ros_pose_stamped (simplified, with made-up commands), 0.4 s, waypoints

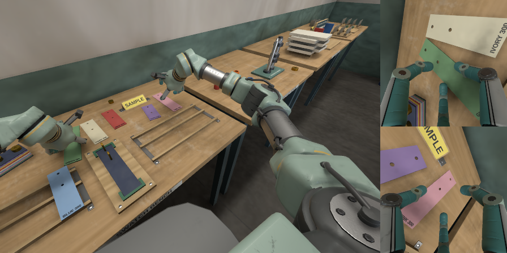R 746 -318 71, 66 12 -74, 52 -78 34, 72, tips 0 -44 147, 38 22 147, -38 22 147. L 682 111 26, 63 -3 -78, -43 -85 -32, 49, tips 0 32 147, 27 -15 146, -29 -18 147. Base. Camera 98 -46 464, 63 -40 -67, -53 -85 0
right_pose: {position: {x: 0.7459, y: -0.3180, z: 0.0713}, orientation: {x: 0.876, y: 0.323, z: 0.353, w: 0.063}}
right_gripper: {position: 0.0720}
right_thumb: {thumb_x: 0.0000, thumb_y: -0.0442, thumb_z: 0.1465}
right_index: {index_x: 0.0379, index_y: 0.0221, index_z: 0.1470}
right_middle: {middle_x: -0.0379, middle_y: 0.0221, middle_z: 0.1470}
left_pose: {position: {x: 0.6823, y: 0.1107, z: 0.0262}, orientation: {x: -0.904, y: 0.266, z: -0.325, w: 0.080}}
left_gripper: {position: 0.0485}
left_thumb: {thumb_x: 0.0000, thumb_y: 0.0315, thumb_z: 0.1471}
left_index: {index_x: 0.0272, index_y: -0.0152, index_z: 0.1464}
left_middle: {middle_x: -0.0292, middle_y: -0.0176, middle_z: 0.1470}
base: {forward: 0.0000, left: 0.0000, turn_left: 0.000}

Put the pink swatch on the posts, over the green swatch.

right_pose: {position: {x: 0.7462, y: -0.3179, z: 0.0709}, orientation: {x: 0.876, y: 0.323, z: 0.353, w: 0.063}}
right_gripper: {position: 0.0724}
right_thumb: {thumb_x: 0.0000, thumb_y: -0.0448, thumb_z: 0.1468}
right_index: {index_x: 0.0382, index_y: 0.0223, index_z: 0.1470}
right_middle: {middle_x: -0.0382, middle_y: 0.0223, middle_z: 0.1470}
left_pose: {position: {x: 0.6793, y: 0.1109, z: 0.0224}, orientation: {x: -0.904, y: 0.266, z: -0.324, w: 0.080}}
left_gripper: {position: 0.0279}
left_thumb: {thumb_x: 0.0000, thumb_y: 0.0244, thumb_z: 0.1440}
left_index: {index_x: 0.0196, index_y: -0.0109, index_z: 0.1433}
left_middle: {middle_x: -0.0192, middle_y: -0.0107, middle_z: 0.1430}
base: {forward: 0.0001, left: -0.0004, turn_left: 0.000}
